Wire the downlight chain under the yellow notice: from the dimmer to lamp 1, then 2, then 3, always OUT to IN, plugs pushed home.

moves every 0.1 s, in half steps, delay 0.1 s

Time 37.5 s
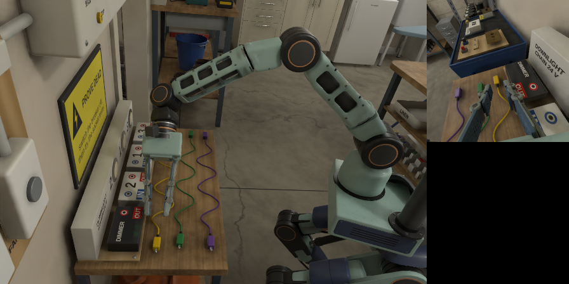C534 R481643389502564423400500497030e557559444

hold
R504508483
R507518467500502500500
R508524456
R508528456500502500500
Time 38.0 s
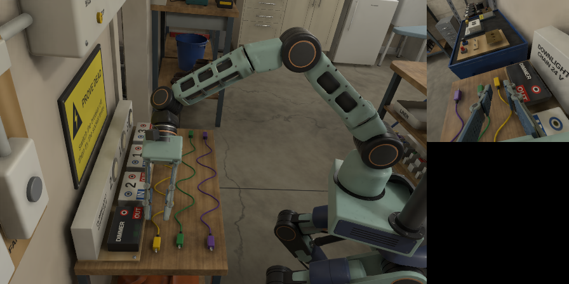C534 R482645384502564423400500498030e556559442

R506532465
R502532478
R500526489
R500522496
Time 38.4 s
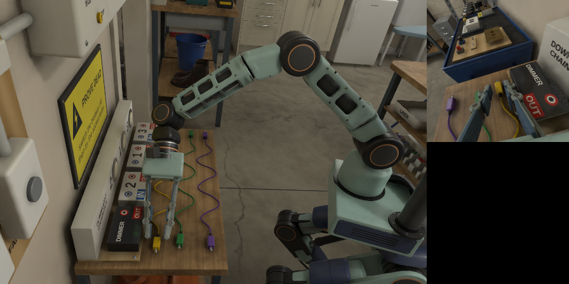C534 R483652378501564423400500498030e555561440

hold
hold
R501506502502502499490
R501506502502502499490
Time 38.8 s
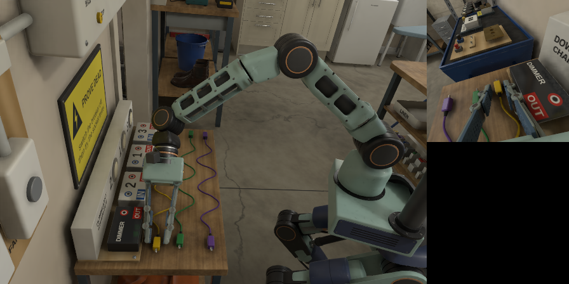C534 R483653378501564423400500498030e554561440

R501506502502500499490
R500506500502500499476
hold
R501504502
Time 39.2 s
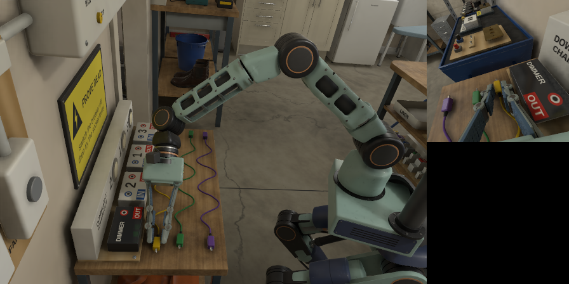C534 R483654378501564423400500499015e554561440

hold
hold
R501504502500500500500
hold
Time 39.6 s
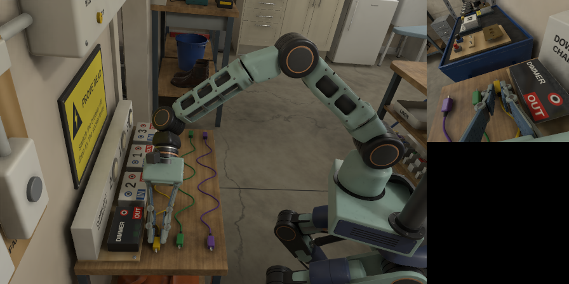C534 R483654378501564423400500499015e554561440

hold
R503490501503498501500
R504474500507496502500
R503460497516492507500
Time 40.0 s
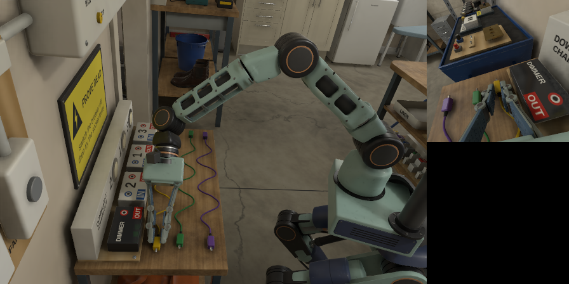C534 R484652378501565424400499498015e556559439

R500460496524488512500
R502460495529486514500
R501460497532486515500
R500464500532484515500
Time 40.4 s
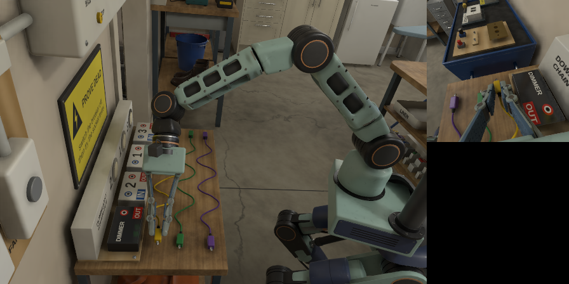C534 R484643377501577437401491489015e562552432

R498466501529484514500
R497470503529484514500
R497474508530486516500
R495480510532486515500
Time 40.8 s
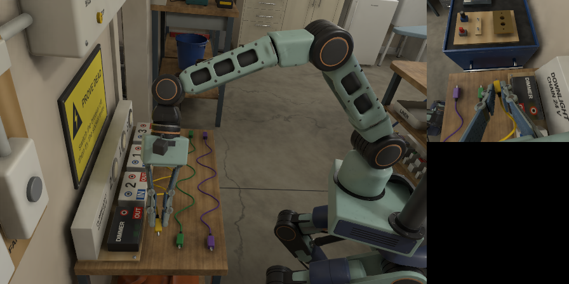C534 R484636378497590456405484474015e568549424

R494482513532486515500
R494490513529484514500
R494492511529484514500
R494492511530486516500
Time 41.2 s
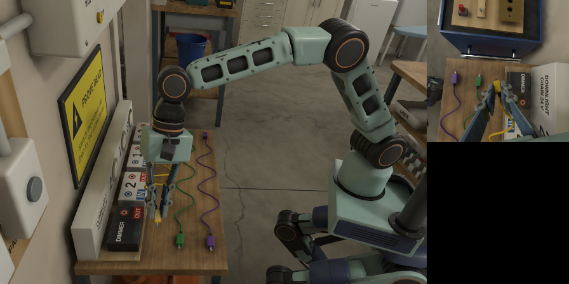C534 R482633380490597476410481460015e571547418

R493494509532486515500
R494496511532484515500
R491500510532484515500
R490498508530486516500
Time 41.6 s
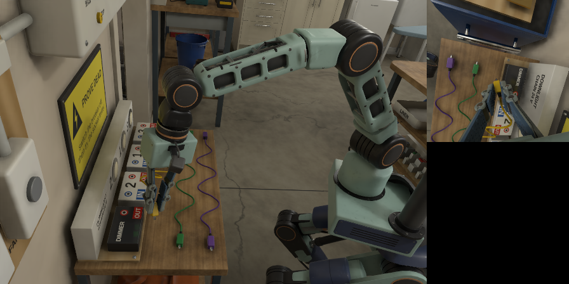C534 R481632383480598497418482446015e575546412

R488500507529486514500
R487502505529484514500
R484504504532484515500
R484504502532486515500
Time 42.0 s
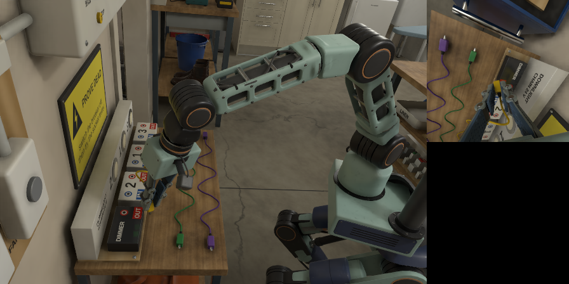C534 R478632384469594515427486433015e578547405

R480506499530486516500
R480508499530484516500
R478510500530486516500
R475510501525488514500
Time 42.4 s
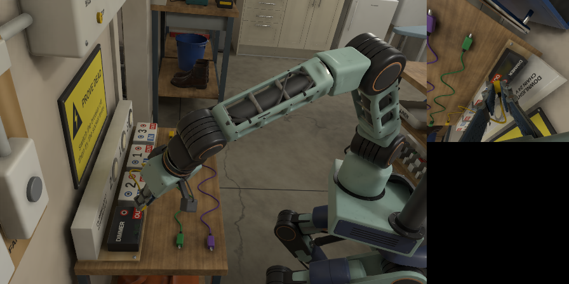C534 R474633384455584532436495424015e580550396

R469510504519490510500
R465510509510494505500
R465510509
R475506508
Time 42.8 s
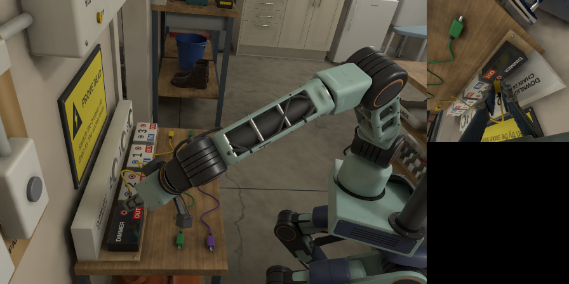C534 R467635386449577539440501420015e577555393

hold
hold
hold
R500508500
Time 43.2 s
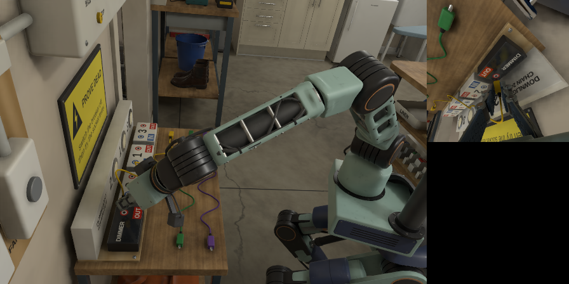C534 R465636386449577538441500420015e576556393

R500514500
R498518501
R500516500
R500520500
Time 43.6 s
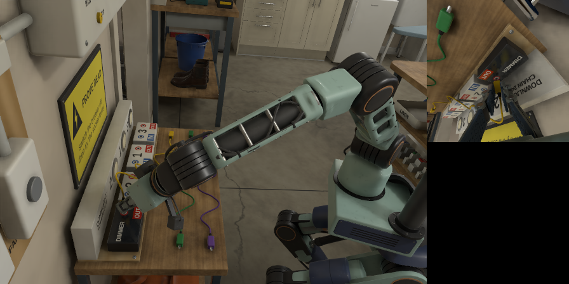C534 R464639386449577538440500420015e575557392

R502528499
R502534499
R502540499
R502534499
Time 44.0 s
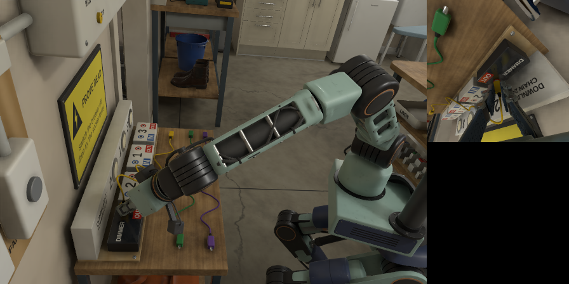C534 R464641386447576539440499420015e575558391

hold
R502526499
R502516499
R502506499
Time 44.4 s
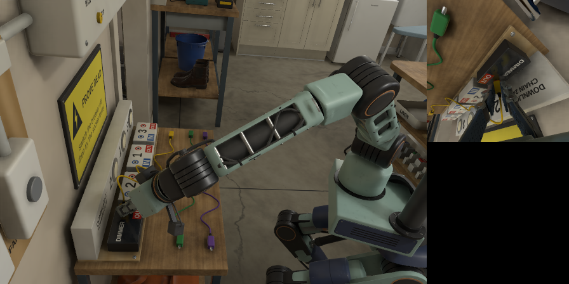C534 R464641386447575539440499420015e575557391

R502498499
R502496499
hold
hold
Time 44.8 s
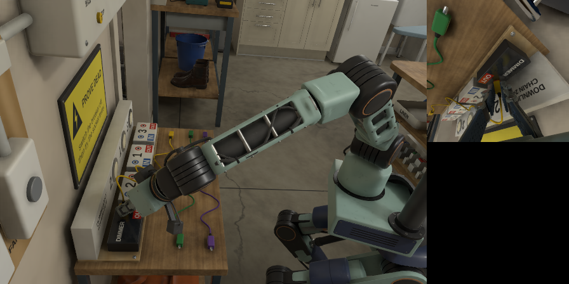C534 R464641386448577538441500420015e575557392

R502496499500500500512
hold
hold
hold
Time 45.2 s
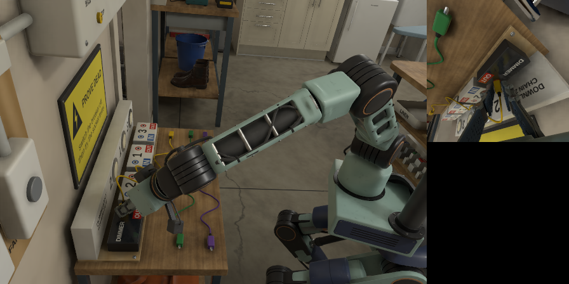C534 R464640386448577538441500420027e575557392

R508498493
R521492483
R537486473503498497500
R545480467505492490500
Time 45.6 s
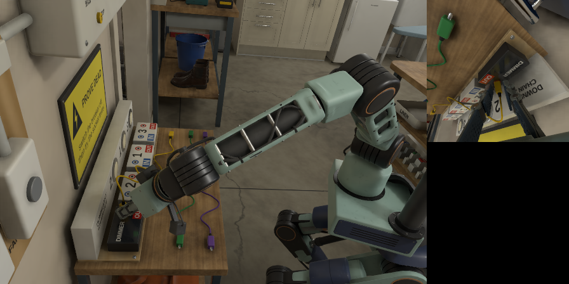C534 R468639384449577538441500419027e578555391

R549476466509484484503
R550472469511478479500
R545476489512476476500
R534482521511476474500
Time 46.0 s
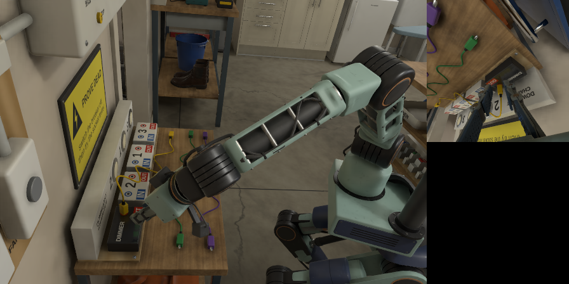C534 R478634377453580537453513413030e582551393

R523490547511476474500
R510496558513476473500
R506500558513476473500
R502502559511476474500
